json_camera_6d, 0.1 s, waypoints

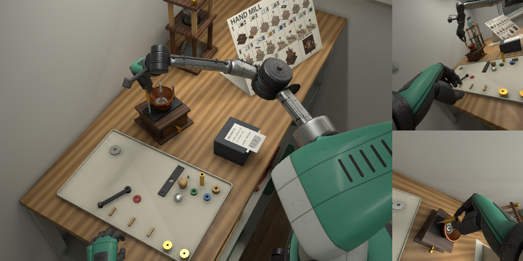R -157 -135 1320, 10 54 83, -66 -59 47, 3, tips 15 33 124, 16 56 126, 7 45 63, -10 43 56, -22 42 51. L -194 297 1091, 14 10 98, 21 97 -13, 16, tips 15 -32 124, 21 -62 125, 4 -62 125, -13 -63 122, -28 -65 109. Base. Camera 2004, -1 -63 -78
{"right": {"position": [-0.157, -0.135, 1.320], "rotation": [-0.747, 0.593, -0.299, -0.657, -0.593, 0.465], "gripper": 0.003, "thumb": [0.015, 0.033, 0.124], "index": [0.016, 0.056, 0.126], "middle": [0.007, 0.045, 0.063], "ring": [-0.010, 0.043, 0.056], "little": [-0.022, 0.042, 0.051]}, "left": {"position": [-0.194, 0.297, 1.091], "rotation": [0.969, -0.222, -0.112, 0.207, 0.969, -0.132], "gripper": 0.016, "thumb": [0.015, -0.032, 0.124], "index": [0.021, -0.062, 0.125], "middle": [0.004, -0.062, 0.125], "ring": [-0.013, -0.063, 0.122], "little": [-0.028, -0.065, 0.109]}, "base": [0.000, 0.000, 0.000]}

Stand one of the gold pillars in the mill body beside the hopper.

{"right": {"position": [-0.157, -0.132, 1.322], "rotation": [-0.749, 0.592, -0.297, -0.655, -0.594, 0.467], "gripper": 0.000, "thumb": [0.016, 0.043, 0.121], "index": [0.017, 0.046, 0.122], "middle": [0.007, 0.045, 0.063], "ring": [-0.010, 0.042, 0.056], "little": [-0.022, 0.042, 0.051]}, "left": {"position": [-0.194, 0.297, 1.092], "rotation": [0.970, -0.216, -0.109, 0.201, 0.971, -0.130], "gripper": 0.016, "thumb": [0.015, -0.031, 0.124], "index": [0.021, -0.062, 0.125], "middle": [0.004, -0.063, 0.125], "ring": [-0.013, -0.063, 0.122], "little": [-0.028, -0.064, 0.109]}, "base": [0.000, 0.000, 0.001]}
